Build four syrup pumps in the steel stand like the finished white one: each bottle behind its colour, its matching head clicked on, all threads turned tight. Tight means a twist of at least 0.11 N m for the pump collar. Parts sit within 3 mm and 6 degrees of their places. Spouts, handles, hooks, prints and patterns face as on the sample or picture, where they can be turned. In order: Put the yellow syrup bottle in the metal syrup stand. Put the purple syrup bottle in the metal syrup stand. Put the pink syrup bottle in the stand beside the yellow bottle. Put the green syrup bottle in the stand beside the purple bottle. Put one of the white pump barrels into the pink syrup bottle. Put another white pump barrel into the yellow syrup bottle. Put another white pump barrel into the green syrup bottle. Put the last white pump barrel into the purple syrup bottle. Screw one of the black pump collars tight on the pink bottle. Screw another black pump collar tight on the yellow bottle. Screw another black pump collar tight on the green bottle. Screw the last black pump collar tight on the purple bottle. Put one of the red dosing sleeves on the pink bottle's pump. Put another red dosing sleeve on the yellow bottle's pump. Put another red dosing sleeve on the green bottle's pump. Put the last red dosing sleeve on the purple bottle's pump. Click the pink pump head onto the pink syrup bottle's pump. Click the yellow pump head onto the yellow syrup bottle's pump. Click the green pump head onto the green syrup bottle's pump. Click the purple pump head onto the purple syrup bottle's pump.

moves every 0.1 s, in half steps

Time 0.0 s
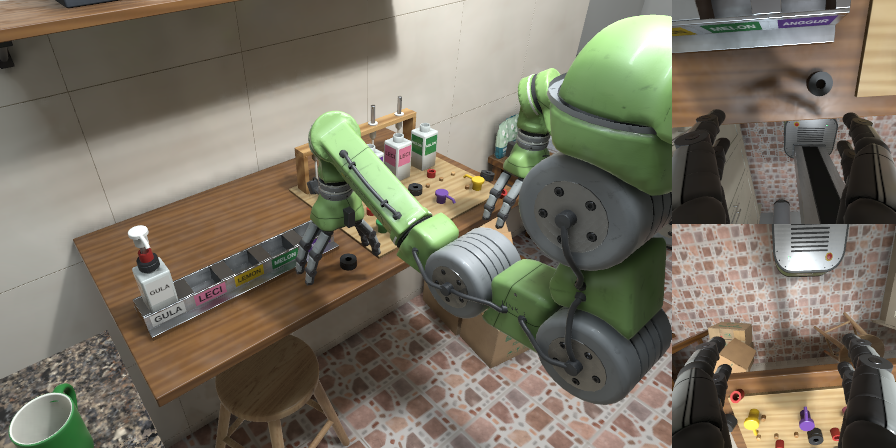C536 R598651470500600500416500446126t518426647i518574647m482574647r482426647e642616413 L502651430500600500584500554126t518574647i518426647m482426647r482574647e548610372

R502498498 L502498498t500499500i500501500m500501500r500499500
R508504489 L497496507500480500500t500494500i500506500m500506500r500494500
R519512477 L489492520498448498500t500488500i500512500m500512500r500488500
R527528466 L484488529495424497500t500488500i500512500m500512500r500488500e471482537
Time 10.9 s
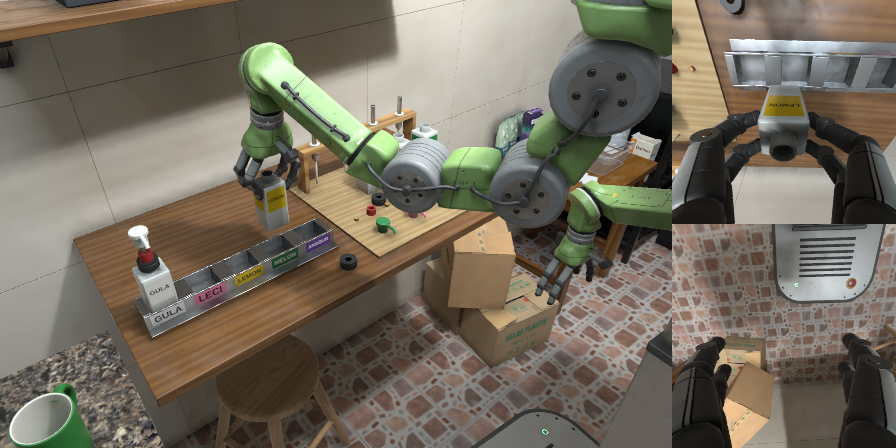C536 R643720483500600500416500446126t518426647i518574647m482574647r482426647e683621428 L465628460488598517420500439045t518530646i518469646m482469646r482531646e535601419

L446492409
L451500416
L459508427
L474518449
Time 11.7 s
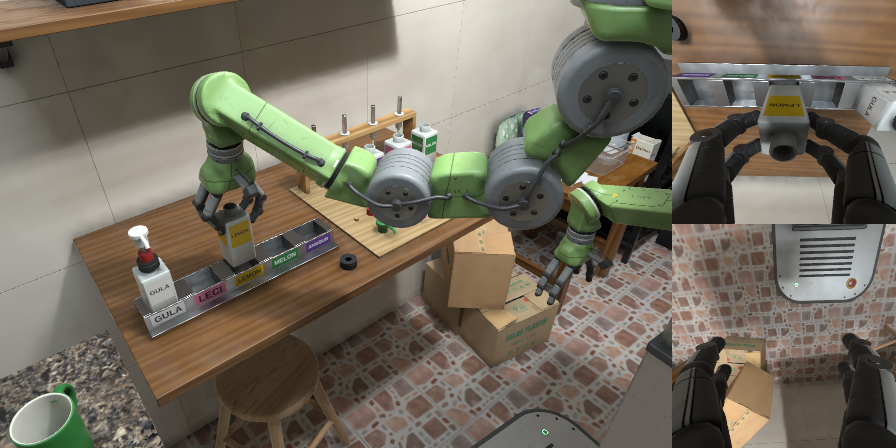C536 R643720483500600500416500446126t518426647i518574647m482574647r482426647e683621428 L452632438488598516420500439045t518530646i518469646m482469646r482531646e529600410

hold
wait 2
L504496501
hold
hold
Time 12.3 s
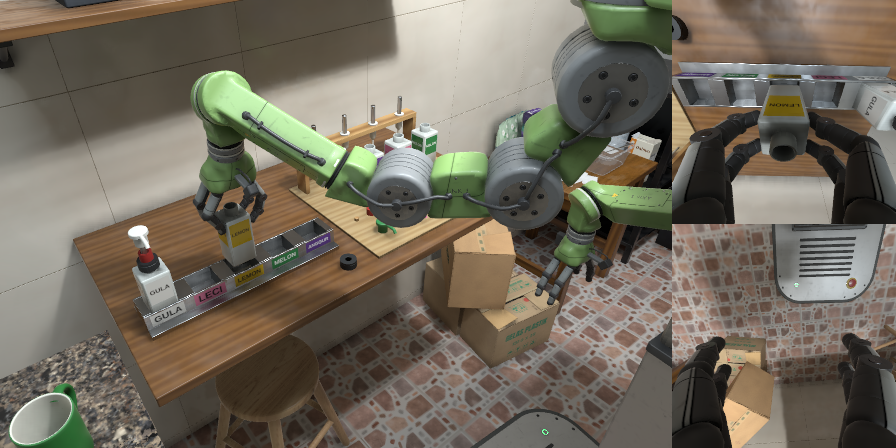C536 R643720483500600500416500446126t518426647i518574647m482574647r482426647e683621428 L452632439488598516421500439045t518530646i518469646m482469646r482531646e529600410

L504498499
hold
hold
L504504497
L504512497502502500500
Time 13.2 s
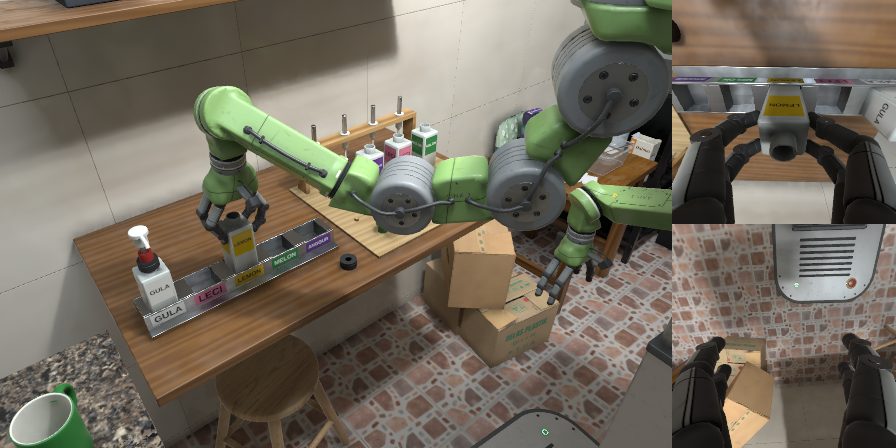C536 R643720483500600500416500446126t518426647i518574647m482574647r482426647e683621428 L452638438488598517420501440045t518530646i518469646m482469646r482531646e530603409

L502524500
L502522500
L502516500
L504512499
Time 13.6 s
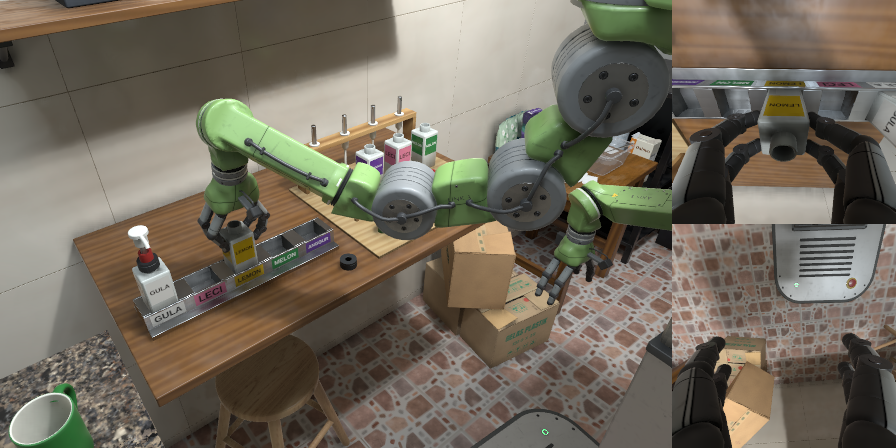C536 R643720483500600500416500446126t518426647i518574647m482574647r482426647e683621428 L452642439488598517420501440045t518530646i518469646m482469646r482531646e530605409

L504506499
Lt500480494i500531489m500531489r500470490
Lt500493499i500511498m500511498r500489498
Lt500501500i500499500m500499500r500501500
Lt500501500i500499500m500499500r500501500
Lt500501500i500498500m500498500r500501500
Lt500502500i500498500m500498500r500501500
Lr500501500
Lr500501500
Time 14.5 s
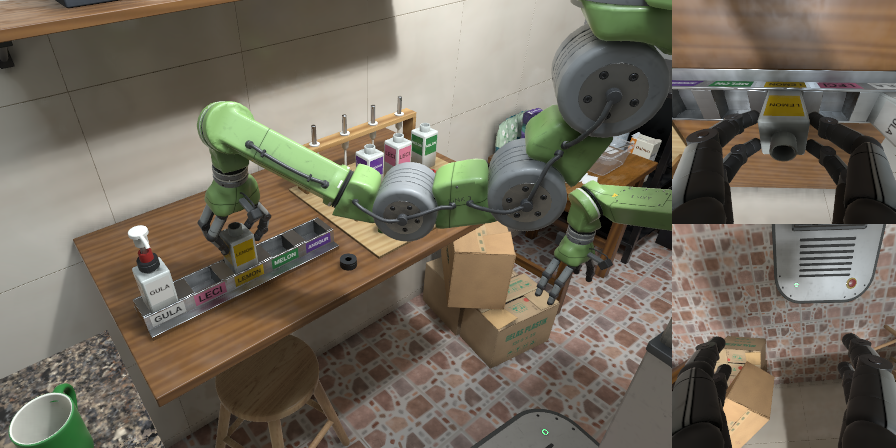C536 R643720483500600500416500446126t518426647i518574647m482574647r482426647e683621428 L452643439488598517420501440053t518534646i518465646m482466646r482534646e531606409

hold
hold
L504478497r500501500
L504456499t500503500i500497500m500497500r500503500
L509440509t500505500i500495500m500495500r500506500
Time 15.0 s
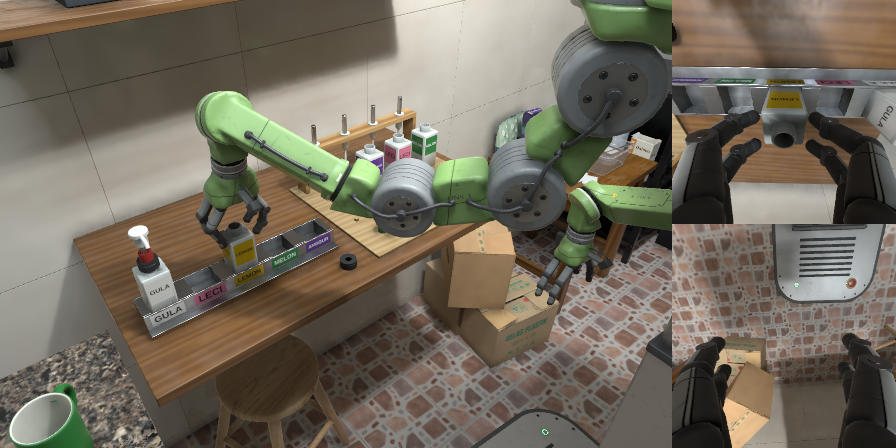C536 R643720483500600500416500446126t518426647i518574647m482574647r482426647e683621428 L453638439488598517420501440055t518536646i518464646m482464646r482535646e530604409

L521438521t500505500m500495500
L536444541
L551454559
L563468572
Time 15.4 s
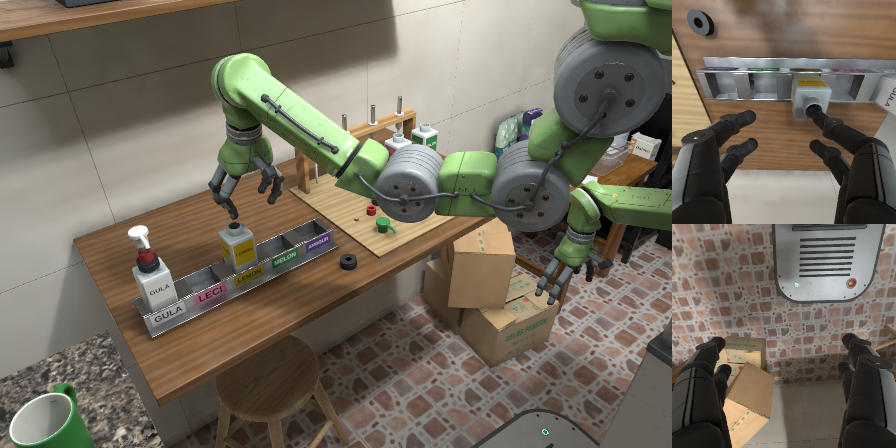C536 R643720483500600500416500446126t518426647i518574647m482574647r482426647e683621428 L459628447488598517420500440063t518539646i518461646m482461646r482540646e532600413

L568480579500498500500
Re500502500 L571490583e541498532
Re500504500 L571494583e541494530
L573500582
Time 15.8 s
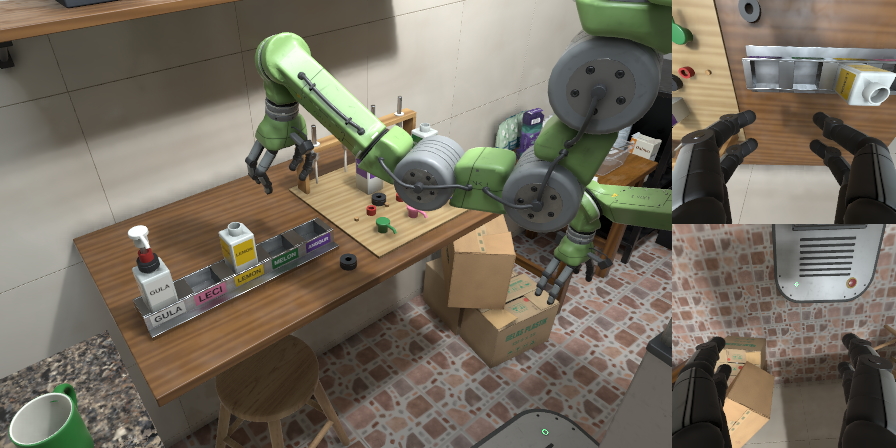C536 R643720483500600500416500446126t518426647i518574647m482574647r482426647e683622428 L475625466487598517421500439063t518539646i518461646m482461646r482540646e541600420

L572504580
L571504583
L571506583
L571506583
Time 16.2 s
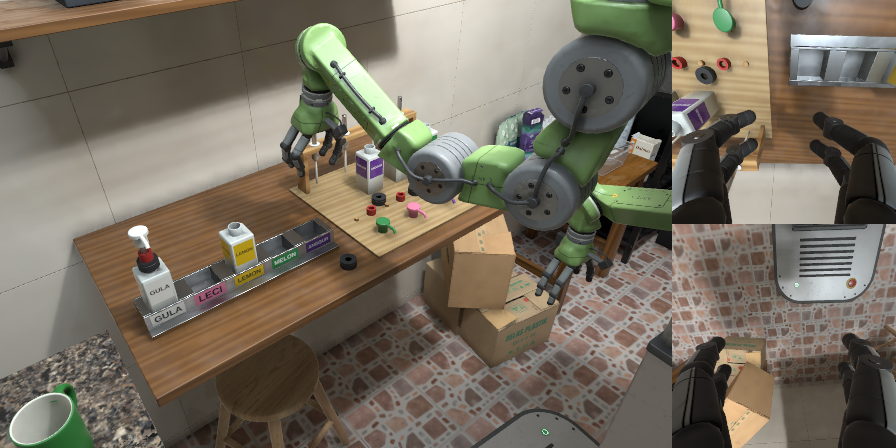C536 R643720483500600500416500446126t518426647i518574647m482574647r482426647e684622428 L488626482487598517421500439063t518539646i518461646m482461646r482540646e547602428

L570508581500500500500
L570506581
L570508581
L570510581
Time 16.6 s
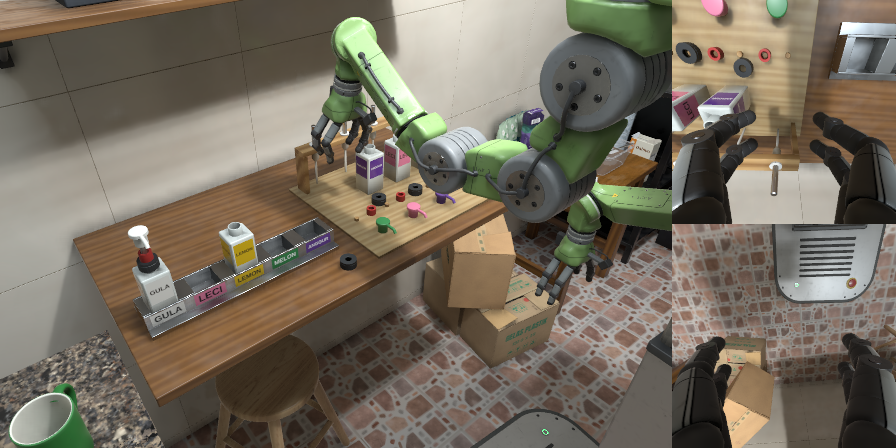C536 R643720483500600500416500446126t518426647i518574647m482574647r482426647e684622428 L504629502487598516421499439063t518539646i518461646m482461646r482540646e553603436

L570510581
L568510577
L561512572
L546512554
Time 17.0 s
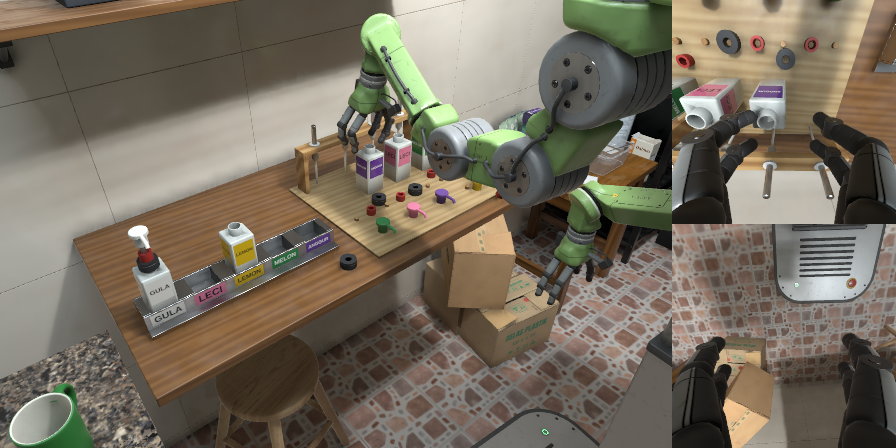C536 R643720483500600500416500446126t518426647i518574647m482574647r482426647e684622428 L518631518487598516421499439063t518539646i518460646m482460646r482540646e558603445

L531512534
L516506514
hold
hold
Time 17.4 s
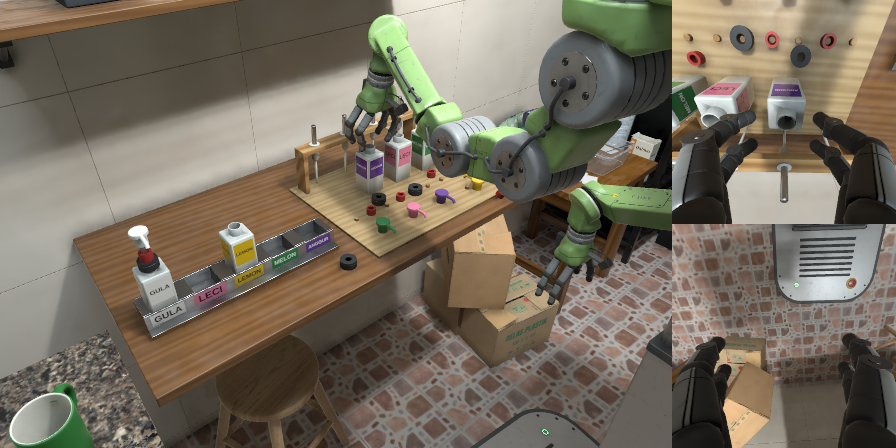C536 R643720483500600500416500446126t518426647i518574647m482574647r482426647e684622428 L521633522487598516421500439063t518539646i518460646m482460646r482540646e560603448

hold
hold
hold
L500500498
L497500496
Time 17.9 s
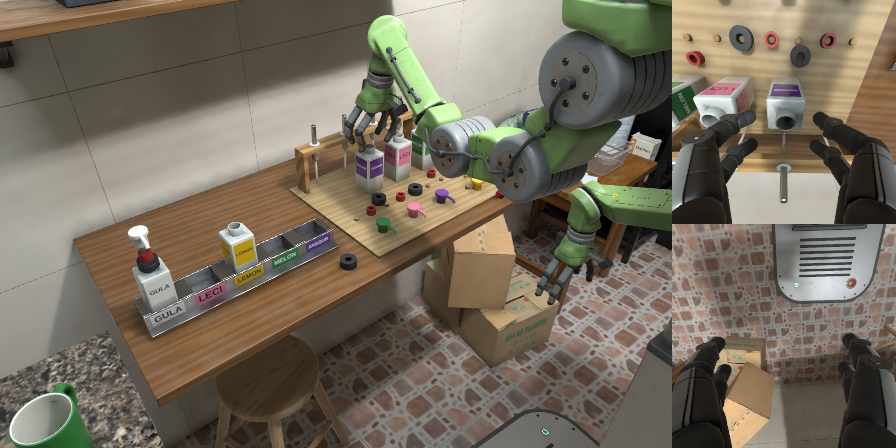C536 R643720483500600500416500446126t518426647i518574647m482574647r482426647e684622428 L520633521487598517421500439063t518539646i518460646m482460646r482540646e560603448

hold
hold
hold
L502512498
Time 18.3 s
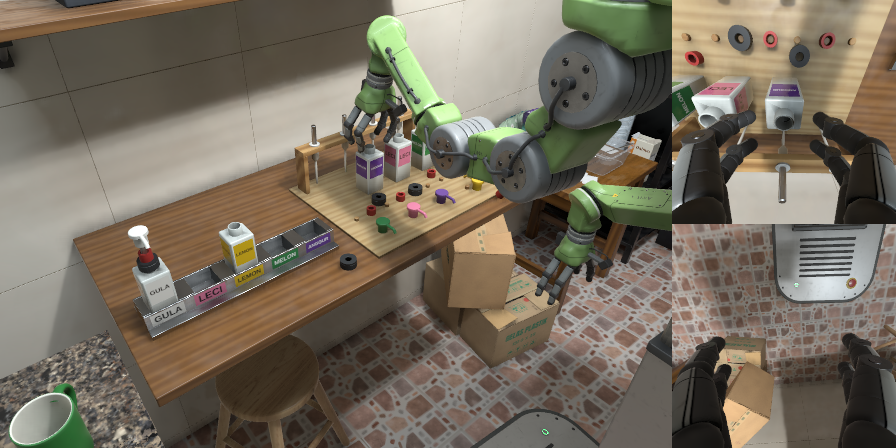C536 R643720483500600500416500446126t518426647i518574647m482574647r482426647e684622428 L520633521487598517421500439063t518539646i518460646m482460646r482540646e559603448

L502528498
L502538498
L502540498500500500500
L502532498
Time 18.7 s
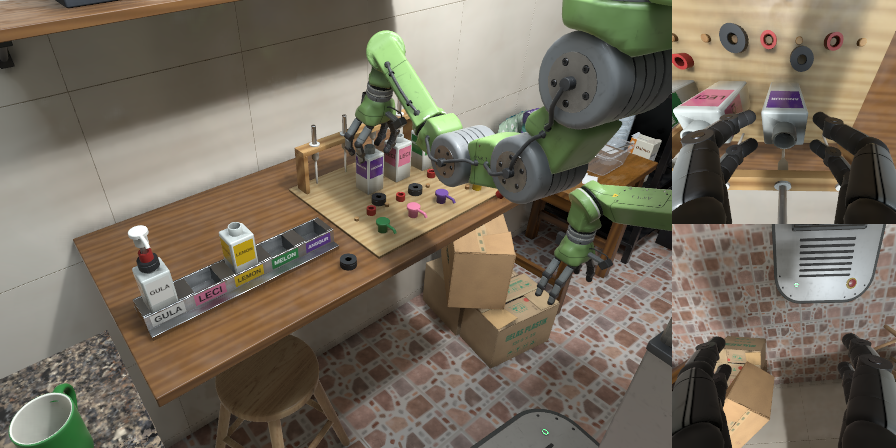C536 R643720483500600500416500446126t518426647i518574647m482574647r482426647e684622428 L520640521487598516421500439063t518539646i518460646m482460646r482540646e560607446

L502524498
L502512498500500500500
hold
hold
Lt500495500i500506500m500506500r500494500
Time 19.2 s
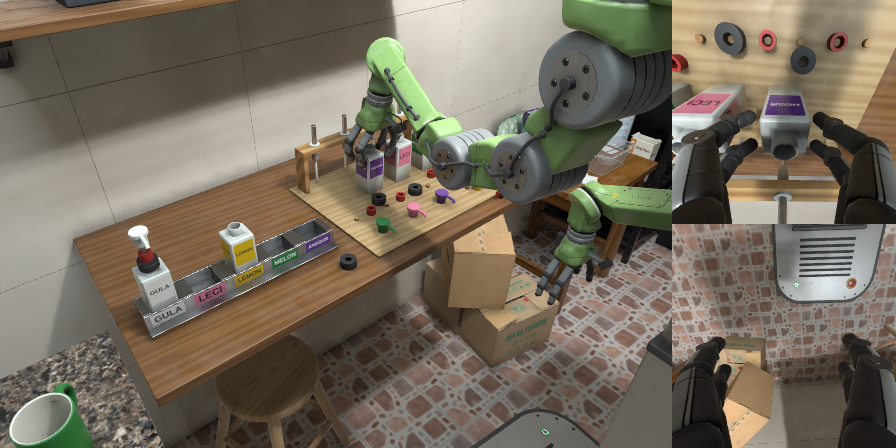C536 R643720483500600500416500446126t518426647i518574647m482574647r482426647e684622428 L520644521487598516421500439063t518539646i518461646m482461646r482540646e560608446

Lt500489500i500511500m500511500r500489500
Lt500488500i500512500m500512500r500488500
Lt500497500i500504500m500504500r500496500
L502498498t500489497i500517496m500517496r500484496
Lt500479493i500533488m500532489r500469489
Lt500471490i500541483m500540483r500460483
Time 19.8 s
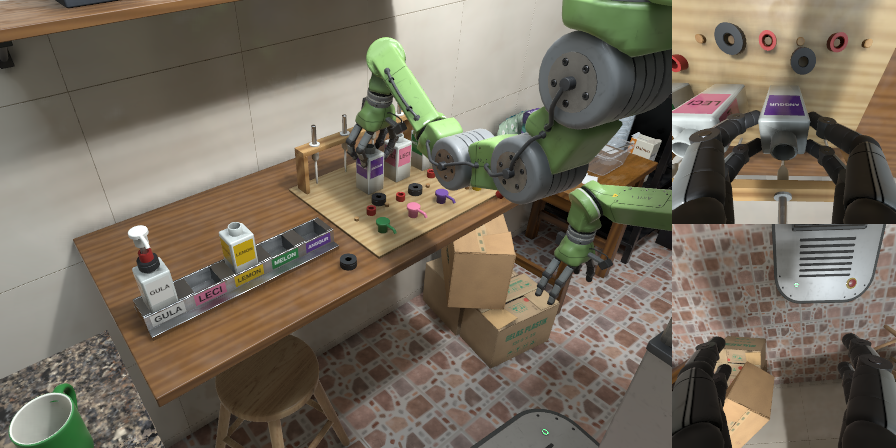C536 R643720483500600500416500446126t518426647i518574647m482574647r482426647e684622428 L520644521487598516421500439046t518531646i518469646m482469646r482531646e561608446

Lt500472490
L500488498r500461484
L500472498
L499458494t500473490
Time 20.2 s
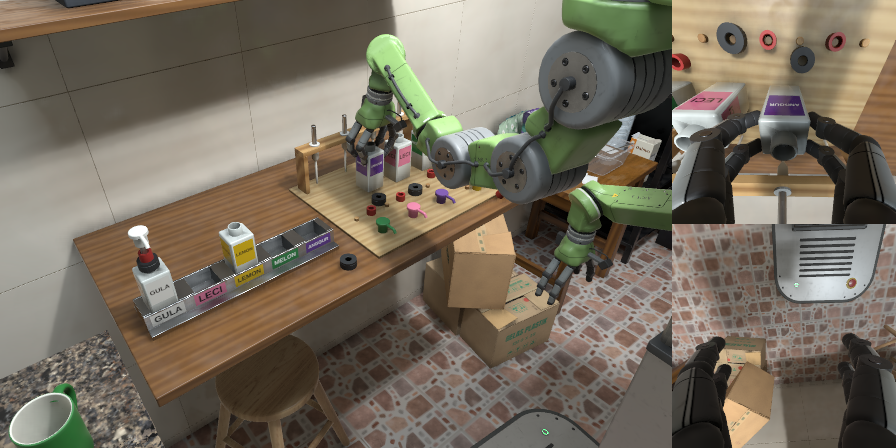C536 R643720483500600500416500446126t518426647i518574647m482574647r482426647e684622428 L520642521487598516421500439045t518531646i518469646m482470646r482531646e560607446

L496454486
L486456472
L473464451
L460472433
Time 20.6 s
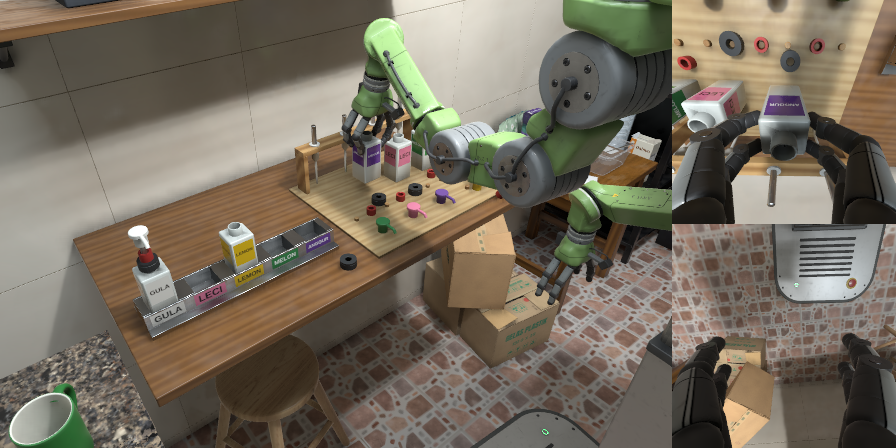C536 R643720483500600500416500446126t518426647i518574647m482574647r482426647e684622428 L517633516487598516421500439045t518530646i518469646m482469646r482531646e559605444

L452480420
L449486412
L449492410
L447496411
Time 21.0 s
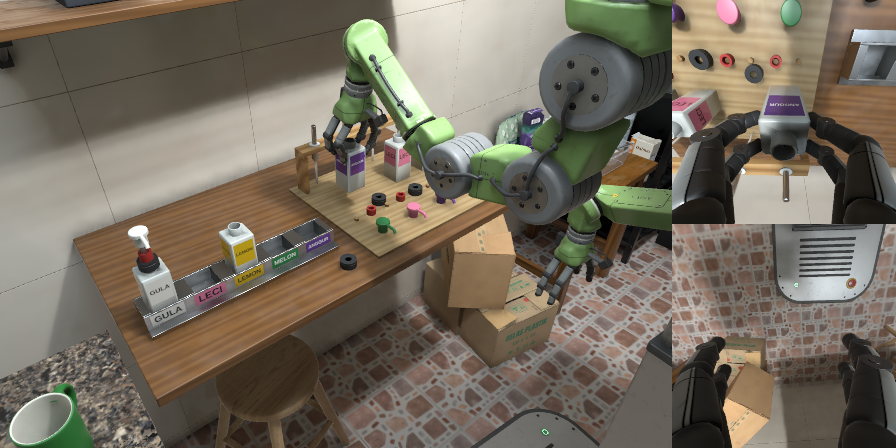C536 R643720483500600500416500446126t518426647i518574647m482574647r482426647e684622428 L507630498487598517421500439045t518530646i518469646m482469646r482531646e556606434

L447498411
L447500411
L449502410
L449502412
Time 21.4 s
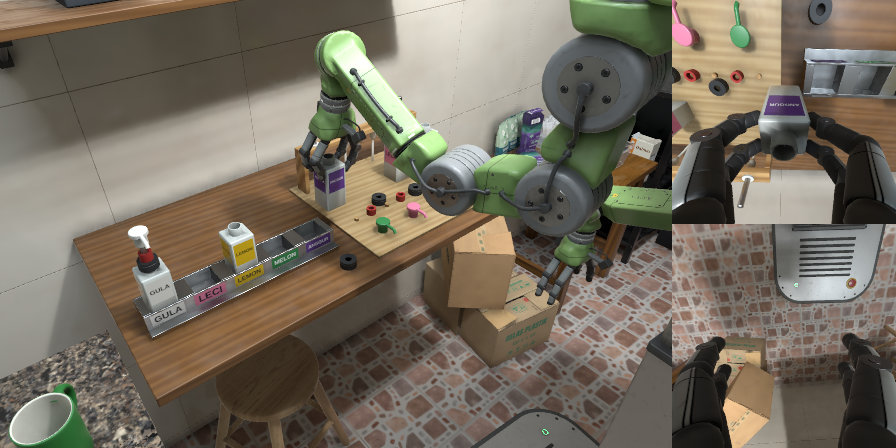C536 R643720483500600500416500446126t518426647i518574647m482574647r482426647e684622428 L497629482487598517421500439045t518530646i518469646m482469646r482531646e553607424

L452502418
L460506431
L473508451
L486506474
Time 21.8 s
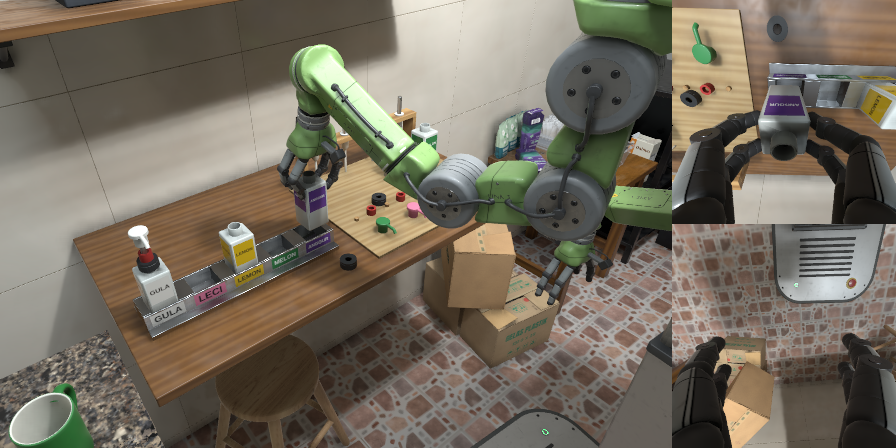C536 R643720483500600500416500446126t518426647i518574647m482574647r482426647e684622428 L486631465488598517421500439045t518530646i518469646m482469646r482531646e550607418

L496502488
hold
hold
hold
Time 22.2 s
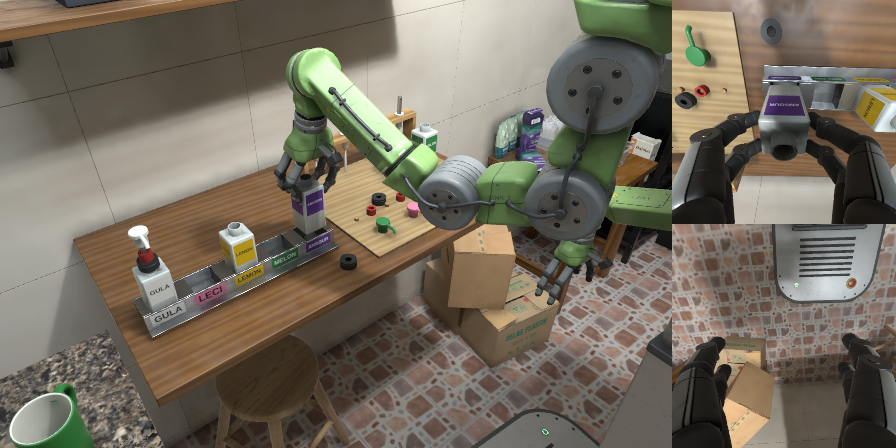C536 R643720483500600500416500446126t518426647i518574647m482574647r482426647e684622428 L486632464487598516421500439045t518530646i518469646m482469646r482531646e550608417

hold
hold
L504498499
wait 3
L500506500
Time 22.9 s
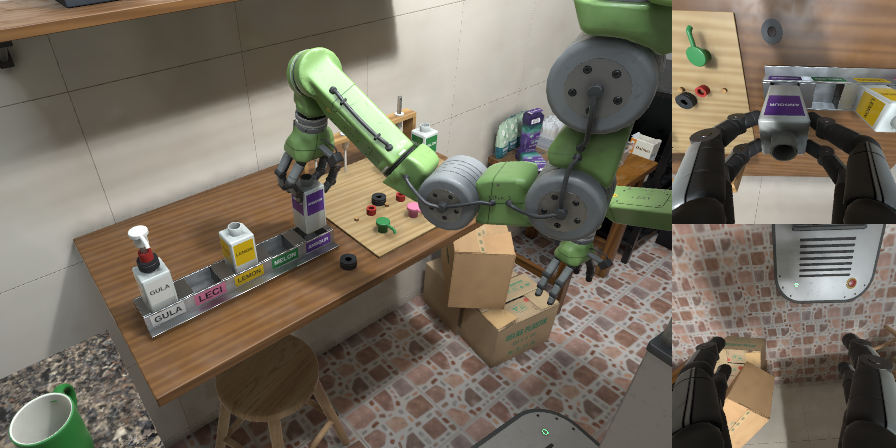C536 R643720483500600500416500446126t518426647i518574647m482574647r482426647e684622428 L486631464487598516421500439045t518530646i518469646m482469646r482531646e551608417

L500514502
L500518502
L502520500
L502522498
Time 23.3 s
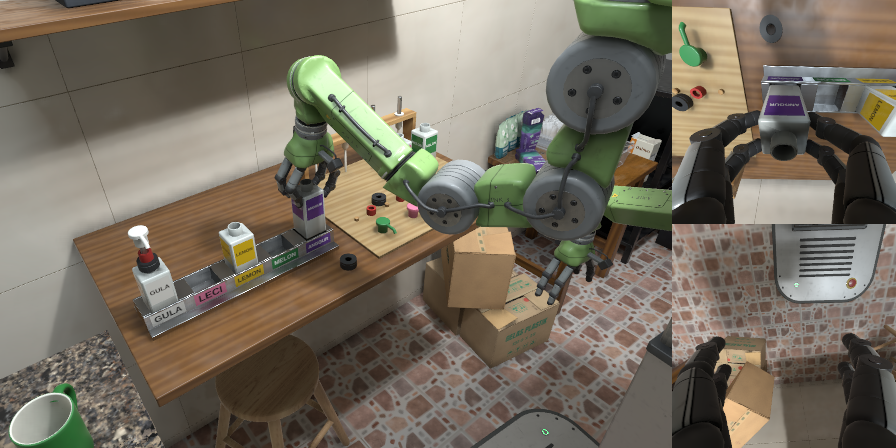C536 R643720483500600500416500446126t518426647i518574647m482574647r482426647e684622428 L486635464487598516421500439045t518530646i518469646m482469646r482531646e551610417

L502524498
L502524498
L502522498
L502518500
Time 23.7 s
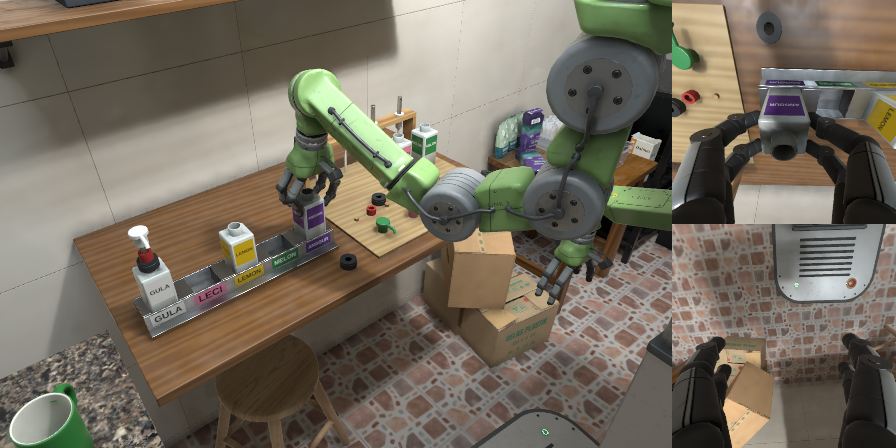C536 R643720483500600500416500446126t518426647i518574647m482574647r482426647e684622428 L486640464487598516421500439045t518530646i518469646m482469646r482531646e552613417

L502514500
L504506499
Lt500479494i500531490m500530490r500470490
Lt500493499i500511498m500511498r500489498
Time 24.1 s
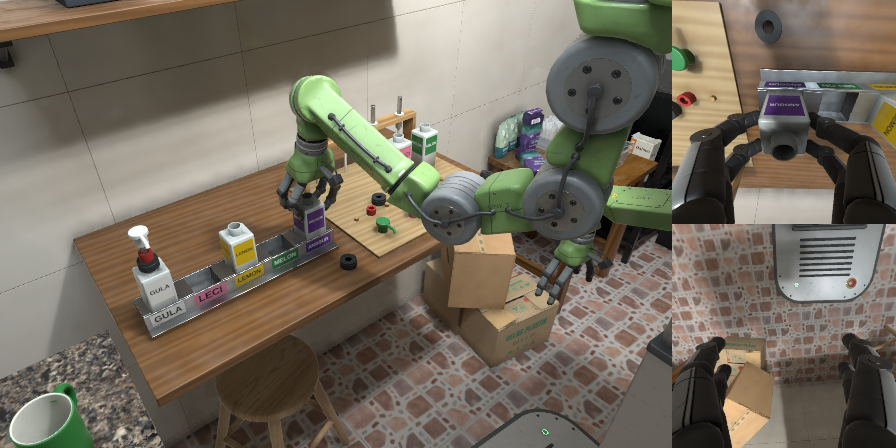C536 R643720483500600500416500446126t518426647i518574647m482574647r482426647e684622428 L486643464487598516421500439045t518530646i518469646m482469646r482531646e552614416

L502498498t500501500i500499500m500499500r500501500
Lt500501500i500499500m500499500r500501500
Lt500501500i500499500m500499500r500501500
Lt500502500i500499500m500499500r500501500
Li500499500m500499500r500501500
Li500499500m500499500r500501500
hold
Li500499500m500499500
Lr500501500
Li500499500m500499500
Lt500501500m500499500
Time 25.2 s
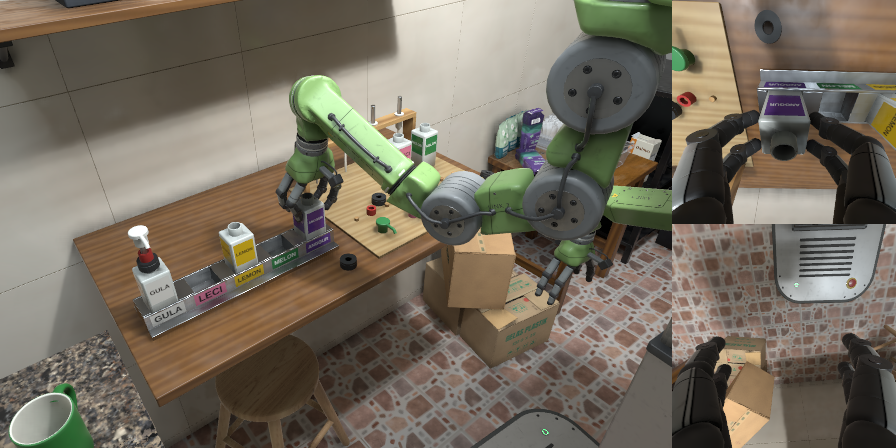C536 R643720483500600500416500446126t518426647i518574647m482574647r482426647e684622428 L486643464487598516421500439053t518534646i518465646m482466646r482535646e552614416

L502496500
L502480500
L504460499t500503500i500497500m500497500r500503500
L509444507t500505500i500495500m500495500r500505500
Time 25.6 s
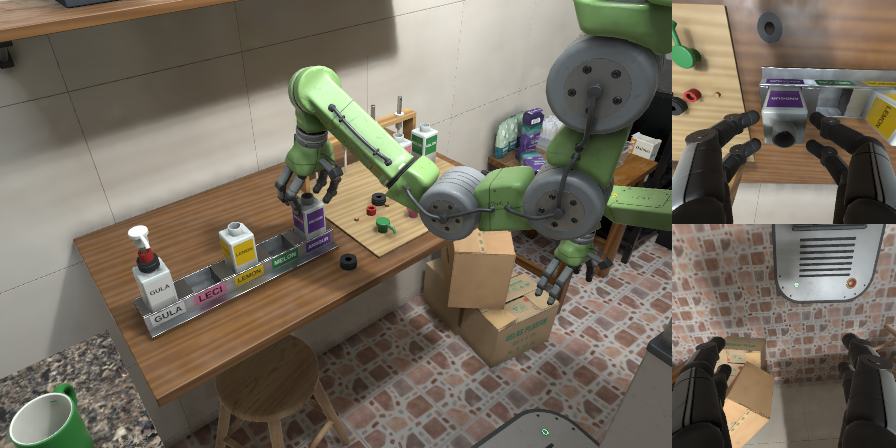C536 R643720483500600500416500446126t518426647i518574647m482574647r482426647e684622428 L486638464487598516421500439056t518536646i518464646m482464646r482536646e551612417

L516438516
L529442534500502500500
L539452549
L552466565
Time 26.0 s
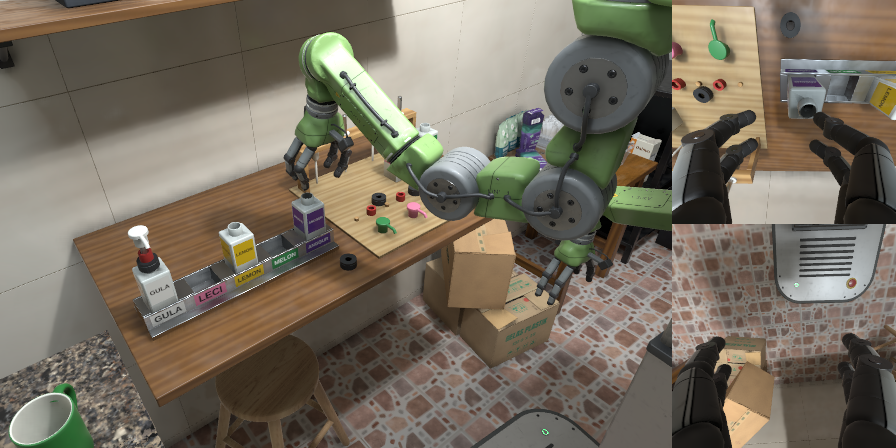C536 R643720483500600500416500446126t518426647i518574647m482574647r482426647e684622428 L492627473487598516420500439063t518540646i518461646m482461646r482539646e552605421

L559480574
L564490580
L566496579
L566500579
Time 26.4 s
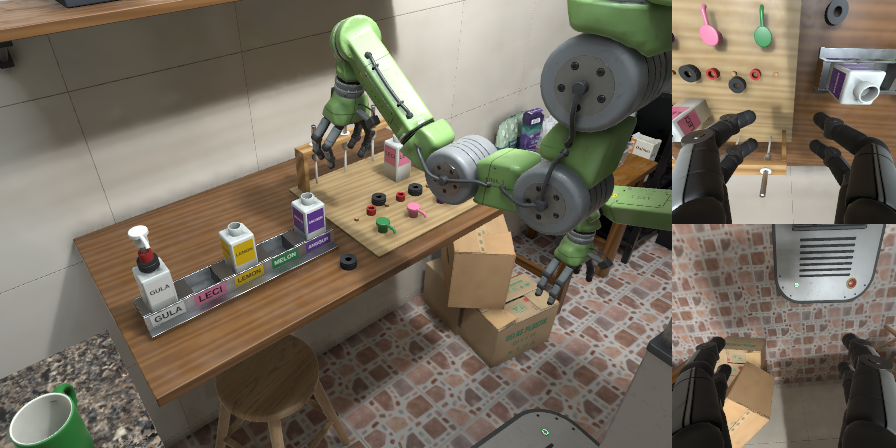C536 R643720483500600500416500446126t518426647i518574647m482574647r482426647e684622428 L505625490487598516421499439063t518540646i518460646m482461646r482540646e555604429

L564504580
L564506580
L566508581
L564510582502500500500
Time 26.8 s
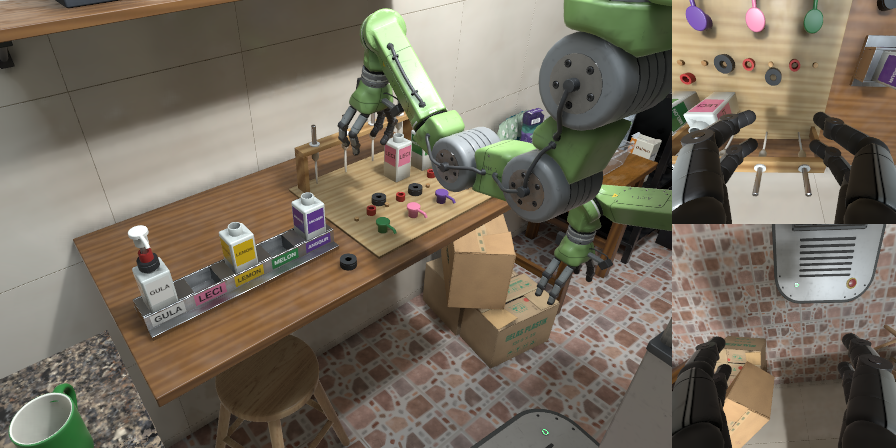C536 R643720483500600500416500446126t518426647i518574647m482574647r482426647e684622428 L517627505487598515421499439063t518540646i518460646m482461646r482540646e559604439

L564510580
L564510580
L564510578
L559512574
